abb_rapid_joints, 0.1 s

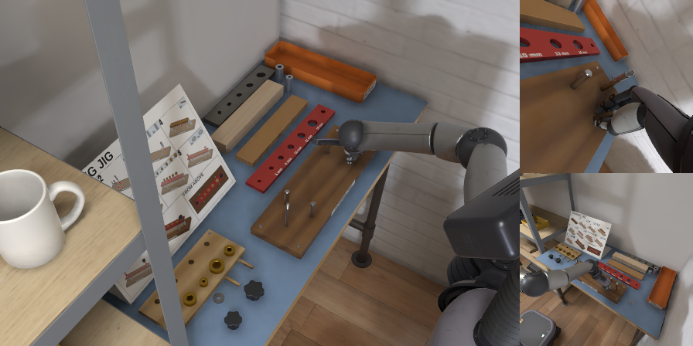R joints 100 85 56 79 55 66 -81, 397 -598 43, 0 0 -100, 2 -100 0, 5, tips 12 30 105, 20 46 105, 4 48 105, -8 35 48. Torso joints 809. Base. Camera 207 437 1113, 27 -62 -74, -92 -40 0
MoveAbsJ [99.7,85.0,56.0,79.0,54.9,66.3,-81.5], vmax, fine, tool0;
g_MoveTo 4.5;
Set_thumb [12.1,30.0,104.6];
Set_index [20.0,46.3,105.1];
Set_middle [4.5,47.9,105.2];
Set_ring [-8.4,35.1,48.4];
Set_torso [809.4];
Set_base [0.0,0.0,0.0];

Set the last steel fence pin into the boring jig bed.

g_MoveTo 0.0;
Set_thumb [11.1,33.0,103.6];
Set_index [19.3,45.2,104.1];
Set_middle [4.5,44.9,104.2];
Set_ring [-8.4,35.3,48.8];
Set_base [0.0,-0.1,0.0];
